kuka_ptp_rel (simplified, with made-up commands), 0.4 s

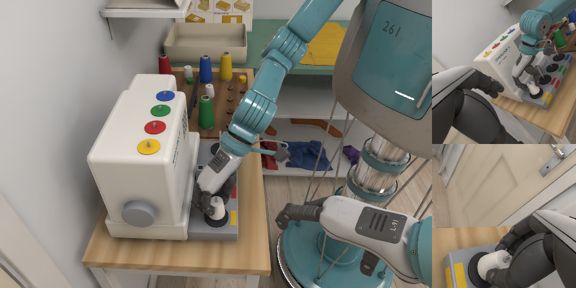R joints 45 1 -53 67 10 -64 40, 554 5 90, 0 -1 -100, 98 21 0, 25, tips 15 24 125, 21 64 125, 4 64 126. L joints 46 50 -36 89 98 -67 -37, 497 237 254, -4 -27 -96, -52 83 -21, 96, tips 15 12 123, 21 -106 124, 4 -106 125. Torso joints 408. Base. Camera 722 368 624, -31 -68 -66, -91 42 0

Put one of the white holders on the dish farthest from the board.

R: PTP_REL {A1 -0.35, A2 -0.47, A3 -0.14, A4 -1.90, A5 -0.49, A6 1.76, A7 0.10}
R: GRIP(9.2)
L: PTP_REL {A1 0.03, A2 -0.04, A3 -0.02, A4 -0.07, A5 -0.01, A6 -0.02, A7 -0.02}
